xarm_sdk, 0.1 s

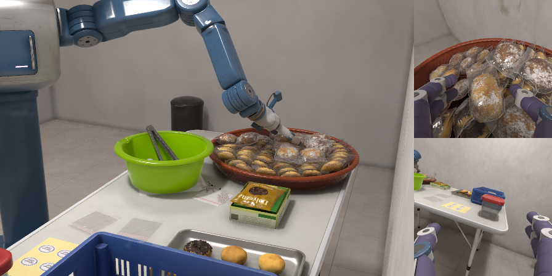R 592 -327 122, 55 84 -6, 81 -51 29, 126, tips 0 -75 146, 12 74 147, -12 74 147. L 386 748 91, -20 78 -59, 98 15 -13, 79, tips 0 49 146, 12 -47 147, -12 -46 147. Camera 1545 16 532, -88 36 -32, 38 93 1
right.set_servo_cartesian([591.6, -327.3, 121.7, 101.4, -72.9, 135.9])
right.set_gripper_position(850)
right.move_thumb(0.0, -74.9, 145.6)
right.move_index(11.5, 73.6, 146.7)
right.move_middle(-11.5, 73.6, 146.7)
left.set_servo_cartesian([386.0, 747.6, 90.9, -167.2, -52.6, 88.6])
left.set_gripper_position(531)
left.move_thumb(0.0, 49.3, 145.7)
left.move_index(11.5, -46.5, 147.4)
left.move_middle(-11.5, -46.5, 147.3)

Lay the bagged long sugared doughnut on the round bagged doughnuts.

right.set_servo_cartesian([591.4, -327.3, 121.6, 101.4, -72.9, 135.9])
left.set_servo_cartesian([387.7, 738.3, 116.3, -167.0, -52.9, 88.5])
left.set_gripper_position(592)
left.move_thumb(0.0, 53.6, 145.2)
left.move_index(11.5, -50.8, 146.9)
left.move_middle(-11.5, -49.7, 146.9)
